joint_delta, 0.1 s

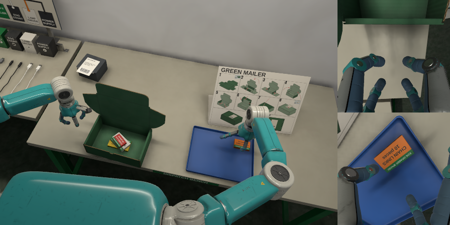R joints 49 72 -53 70 -94 81 9, 481 -543 930, -1 1 -100, -100 5 1, 65, tips 0 -39 123, 96 0 108, 0 39 123, -94 0 111. L joints 68 48 -64 94 -99 90 -88, 486 206 973, 0 0 -100, -83 -56 0, 43, tips 0 28 123, 28 0 123, 0 -29 124, -28 0 123. Torso joints 510. Base. Camera -133 -191 1983, 57 -1 -82, 7 -100 6

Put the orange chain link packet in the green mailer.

R519470494407494505487501t500500500i499500501m500500500r497500497 L500501500501500500500499t500500500i500500500m500500500r500500500
